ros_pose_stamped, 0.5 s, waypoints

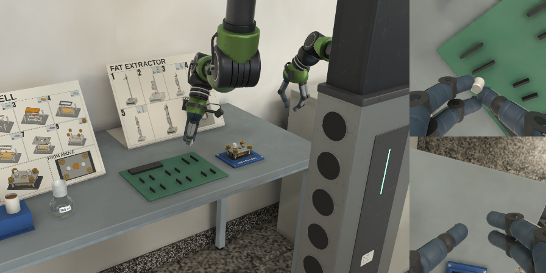R 391 -289 139, 0 0 -100, -95 -33 0, 20, tips 0 -19 146, 12 18 147, -12 18 147. L 425 128 92, 25 5 -97, -75 64 -16, 0, tips 0 8 145, 12 -12 147, -12 -2 144. Base. Camera -678 854 681, 75 -53 -40, -57 -82 2
right_pose: {position: {x: 0.3911, y: -0.2889, z: 0.1394}, orientation: {x: 0.814, y: -0.581, z: -0.001, w: 0.000}}
right_gripper: {position: 0.0200}
right_thumb: {thumb_x: 0.0000, thumb_y: -0.0192, thumb_z: 0.1456}
right_index: {index_x: 0.0115, index_y: 0.0179, index_z: 0.1466}
right_middle: {middle_x: -0.0115, middle_y: 0.0178, middle_z: 0.1468}
left_pose: {position: {x: 0.4252, y: 0.1277, z: 0.0924}, orientation: {x: -0.424, y: 0.896, z: -0.031, w: 0.124}}
left_gripper: {position: 0.0000}
left_thumb: {thumb_x: 0.0000, thumb_y: 0.0082, thumb_z: 0.1448}
left_index: {index_x: 0.0115, index_y: -0.0121, index_z: 0.1472}
left_middle: {middle_x: -0.0115, middle_y: -0.0021, middle_z: 0.1441}
base: {forward: 0.0000, left: 0.0000, turn_left: 0.000}

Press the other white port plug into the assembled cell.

right_pose: {position: {x: 0.3908, y: -0.2889, z: 0.1395}, orientation: {x: 0.815, y: -0.580, z: -0.001, w: 0.001}}
right_gripper: {position: 0.0198}
right_thumb: {thumb_x: 0.0000, thumb_y: -0.0193, thumb_z: 0.1455}
right_index: {index_x: 0.0115, index_y: 0.0184, index_z: 0.1465}
right_middle: {middle_x: -0.0115, middle_y: 0.0177, middle_z: 0.1467}
left_pose: {position: {x: 0.3965, y: -0.0004, z: 0.0901}, orientation: {x: -0.370, y: 0.919, z: -0.060, w: 0.122}}
left_thumb: {thumb_x: 0.0000, thumb_y: -0.0004, thumb_z: 0.1407}
left_index: {index_x: 0.0115, index_y: 0.0000, index_z: 0.1422}
left_middle: {middle_x: -0.0115, middle_y: -0.0005, middle_z: 0.1434}
